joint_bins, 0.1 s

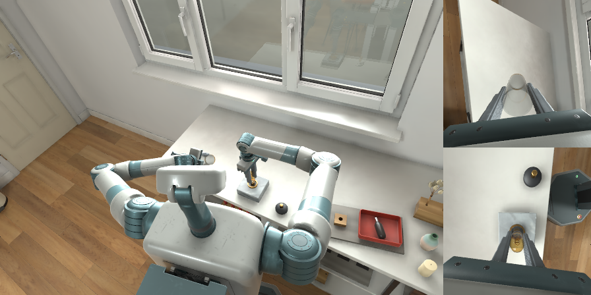R joints 72 10 -87 91 72 -90 11, 564 49 101, 0 0 -100, -94 35 0, 31. L joints 52 61 -75 128 24 -71 156, 604 312 134, 67 1 -74, 74 -14 66, 58. Torso joints 748. Camera -223 -262 1260, 60 33 -73, 31 -93 -17

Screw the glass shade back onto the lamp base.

125 128 132 128 125 125 168 46 128 128 128 128 128 128 128 99 128
